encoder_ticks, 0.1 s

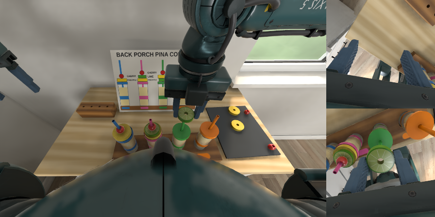R joints 115 28 -85 125 -63 91 -76, 281 -60 247, 1 -1 -100, -9 -100 1, 43. L joints 135 83 -108 112 -75 113 -125, 339 413 269, -1 0 -100, 42 -91 0, 71. Torso joints 428. Base. Head 0 50. Camera 106 1 471, 64 0 -77, 0 -100 0
3352,2368,1082,3475,1333,3086,1180,43,3585,2996,814,3318,1197,3333,631,71,428,0,0,2048,2049,2616

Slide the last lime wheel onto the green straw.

3335,2366,1067,3489,1307,3070,1189,36,3585,2997,814,3318,1197,3333,631,71,428,0,0,2048,2049,2616
